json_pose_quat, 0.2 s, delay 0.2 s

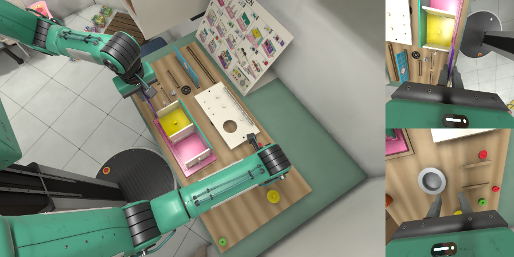R 529 -362 873, 0 0 -100, 100 -7 0, 41. L 359 37 1037, 0 2 -100, -100 8 0, 10. Base. Camera 320 -348 1620, 16 32 -93, 81 -58 -6
{"right": {"position": [0.529, -0.362, 0.873], "rotation": [0.000, 0.732, 0.681, 0.001], "gripper": 0.041}, "left": {"position": [0.359, 0.037, 1.037], "rotation": [0.007, -0.680, 0.733, 0.007], "gripper": 0.010}, "base": [0.000, 0.000, 0.000]}

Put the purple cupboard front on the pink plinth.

{"right": {"position": [0.529, -0.363, 0.873]}, "left": {"position": [0.346, -0.073, 1.036], "rotation": [0.013, -0.680, 0.733, 0.016], "gripper": 0.000}}
